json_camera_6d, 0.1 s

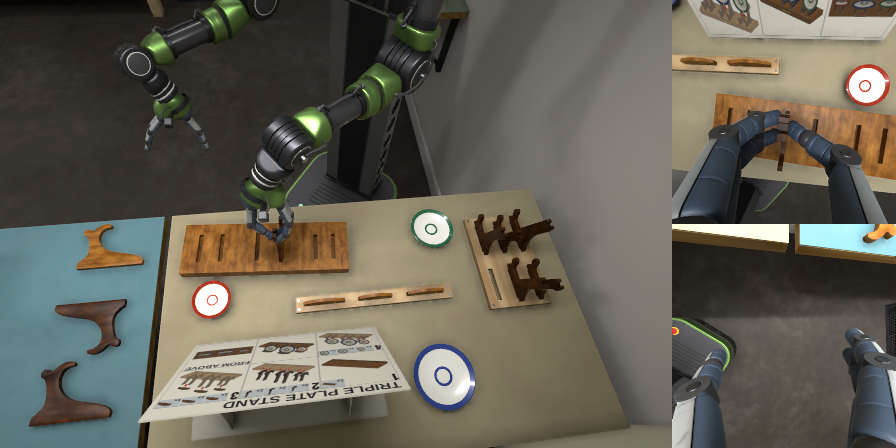R -441 -221 1005, -21 68 71, -95 3 -32, 126, tips 0 -75 146, 12 74 147, -12 74 147. L -138 22 816, 9 74 67, -99 11 2, 3, tips 0 10 144, 12 -10 146, -12 -10 146. Base. Camera 1759, 4 -46 -89
{"right": {"position": [-0.441, -0.221, 1.005], "rotation": [0.238, 0.736, -0.634, -0.947, 0.032, -0.318], "gripper": 0.126, "thumb": [0.000, -0.075, 0.146], "index": [0.012, 0.074, 0.147], "middle": [-0.012, 0.074, 0.147]}, "left": {"position": [-0.138, 0.022, 0.816], "rotation": [0.058, 0.668, -0.742, -0.994, 0.106, 0.018], "gripper": 0.003, "thumb": [0.000, 0.010, 0.144], "index": [0.012, -0.010, 0.146], "middle": [-0.012, -0.010, 0.146]}, "base": [0.000, 0.000, 0.000]}

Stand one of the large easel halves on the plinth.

{"right": {"position": [-0.441, -0.221, 1.005], "rotation": [0.238, 0.736, -0.634, -0.947, 0.032, -0.319], "gripper": 0.126, "thumb": [0.000, -0.075, 0.146], "index": [0.012, 0.074, 0.147], "middle": [-0.012, 0.074, 0.147]}, "left": {"position": [-0.136, 0.028, 0.833], "rotation": [0.062, 0.680, -0.731, -0.994, 0.110, 0.018], "gripper": 0.000, "thumb": [0.000, -0.015, 0.130], "index": [0.012, 0.016, 0.132], "middle": [-0.012, 0.015, 0.132]}, "base": [0.000, 0.000, 0.000]}
